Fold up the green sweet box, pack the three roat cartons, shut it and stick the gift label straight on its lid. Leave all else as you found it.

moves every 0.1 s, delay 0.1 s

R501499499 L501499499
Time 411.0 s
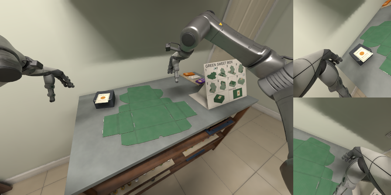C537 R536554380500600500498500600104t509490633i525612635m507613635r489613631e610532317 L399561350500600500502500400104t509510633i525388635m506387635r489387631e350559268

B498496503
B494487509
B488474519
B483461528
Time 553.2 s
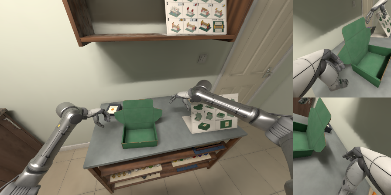C537 R561620390505600505433500574104t508481628i525620632m507622630r488622626e628574299 L429626358534594494472504404034t514475634i524425636m507425635r488423632e383624264

Ri500504497 L490489500497483492500
Ri500504497 L490489499498483492500
Ri500504497 L490488499498483492500
Ri501504497 L491489499498484492500
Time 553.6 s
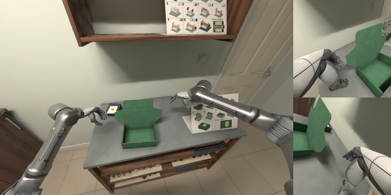C537 R561620390505600505433500574104t508481628i524620632m507622630r488622626e628574299 L426622358544590499493503400034t514475634i524425636m507425635r488423632e385627261

Ri501504497 L492491499498487493500
Ri501504497 L495494499498491496500
Ri500504497 L498497499499495498500
Ri500504497
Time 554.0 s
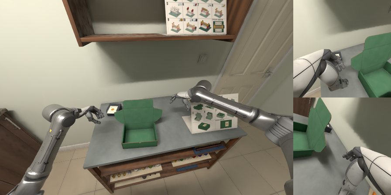C537 R561620390505600505433500574104t508481628i525620632m507622630r488622626e628574299 L424619358550586504508500400034t514475634i524425636m507425635r488423632e387628260

Ri500504497
Ri500504497
Ri500504497
Ri500504497 L499499499
Ri501504497
R500498498i501505497 L499499498
Ri501505497 L499499498
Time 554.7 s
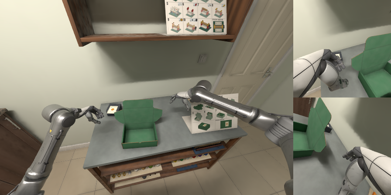C537 R561620390505600505433500574104t508481628i525620632m507622630r488622626e628574299 L424619358550586504508500400034t514475634i524425636m507425635r488423632e387628260

Ri500504497
Ri500504497
Ri500504497
Ri500504497e500490504
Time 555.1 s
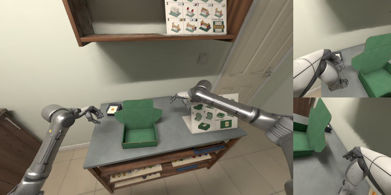C537 R561620390505600505433500574104t508481628i525620632m507622630r488622626e628574299 L423619358550586504508500400034t514475634i524425636m507425635r488423632e386628260

Ri500504497e502478505
Ri500504497e502471506
R500499499500500500500i501504497e501470506 L500499499
Ri501504497e499472507
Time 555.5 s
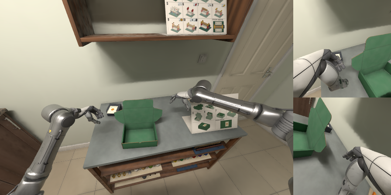C537 R561620390505600505433500574104t508481628i525620632m507622630r488622626e630563300 L423619358550586504508500400034t514475634i524425636m507425635r488423632e386628260

Ri501504497
Ri500504497
Ri500504497
Ri500504497
Ri500504497
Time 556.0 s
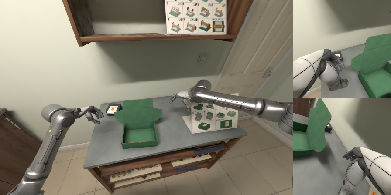C537 R561619390505600504433500574104t508481628i525620632m507622630r488622626e630559300 L423619358550586504508500400034t514475634i524425636m507425635r488423632e386628260

Ri500504497
Ri500504497 B499497502
Ri501504497 B498492507
Ri501504497 B497485512
Ri501504497 B496479517
Ri500504497 B495473522
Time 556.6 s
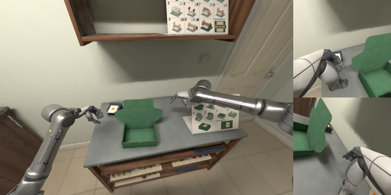C537 R561619390505600504433500574104t508481628i525620632m507622630r488622626e632559301 L424619358550586504508500400034t514475634i524425636m507425635r488423632e388628259

Ri500504497 B494466528
Ri500504497 B493460533
Ri500504497 B492455537
Ri500504497 B491450541
